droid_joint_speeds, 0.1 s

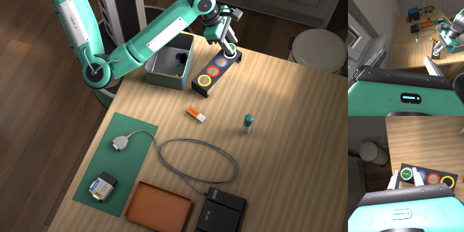R joints 61 10 -60 107 -134 97 38, 562 89 891, 38 32 -87, 63 -78 -1, 36. L joints 40 54 6 114 93 -80 143, 568 353 1136, 64 -67 -38, -76 -49 -43, 110. Torso joints 518. Camera 1146 -440 1973, -39 21 -90, 53 85 -4

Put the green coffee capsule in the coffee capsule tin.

[0.50, 0.04, -0.02, -0.01, 0.58, 0.22, 0.13, 0.73, 0.02, 0.00, -0.01, 0.00, 0.00, 0.00, 0.01, 0.00, -0.005]
